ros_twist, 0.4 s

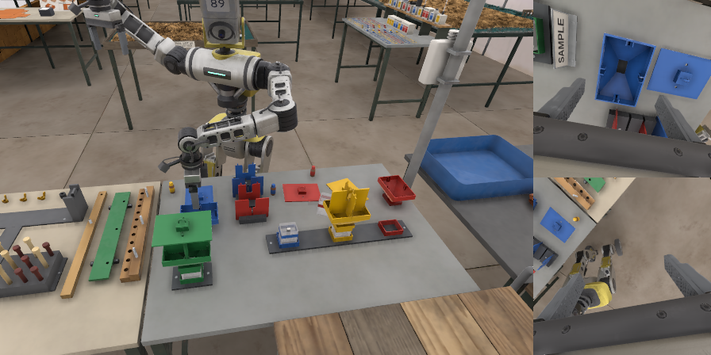R 301 -300 1317, 0 0 -100, 0 -100 0, 110. L 501 121 958, 0 -1 -100, -85 -52 0, 97. Base. Camera 1152 621 1651, -74 -29 -61, -38 92 3

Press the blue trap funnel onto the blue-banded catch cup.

right_twist: {linear: {x: 0.000, y: 0.000, z: 0.000}, angular: {x: 0.00, y: 0.00, z: 0.00}}
right_gripper: {position: 0.110}
left_twist: {linear: {x: -0.003, y: -0.003, z: -0.097}, angular: {x: 0.00, y: 0.00, z: 0.00}}
left_gripper: {position: 0.108}
cmd_vel: {linear: {x: 0.000, y: 0.000}, angular: {z: 0.000}}
